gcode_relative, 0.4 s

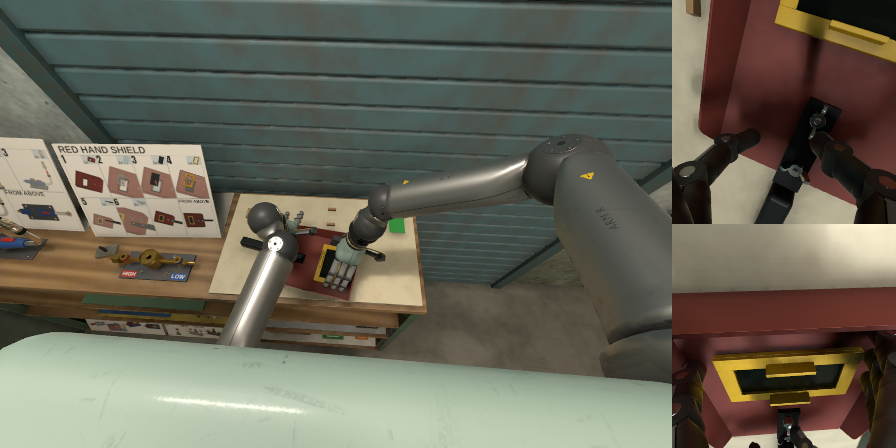R 452 23 34, -1 30 -95, -99 10 4, 126, tips 0 -76 145, 23 74 147, 0 74 147, -23 74 147. L 489 163 50, 23 -10 -97, -97 -8 -22, 41, tips 0 31 145, 23 -102 129, 0 -28 147, -23 -103 129. Base. Head 4 57. Camera 121 5 770, 54 4 -84, 8 -100 0

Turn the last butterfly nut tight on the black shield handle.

T2 G91 G1 X9.8 Y-0.7 Z0.7 A0.0 B0.0 C0.0 S37.0
